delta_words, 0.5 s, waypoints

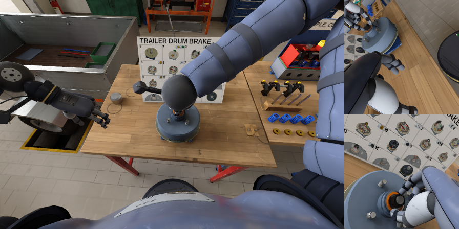R 26 387 286, 0 100 -1, 24 1 97, 18, tips 15 24 125, 15 70 126, 6 44 74, -10 41 64, -22 40 58. L -290 407 234, 0 100 0, -100 0 4, 75, tips 15 -2 124, 24 -92 125, 6 -92 125, -10 -40 66, -21 -39 60. Base. Head -7 56. Camera 1394, 0 83 56, 100 0 0

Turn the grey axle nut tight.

R up 1 ccw 53 close 5t500507500i500494500m500500501r500499502l501499502 L right 0 close 1t500500500i500500500m500500500r500500500l500500500 B500500500 E500500
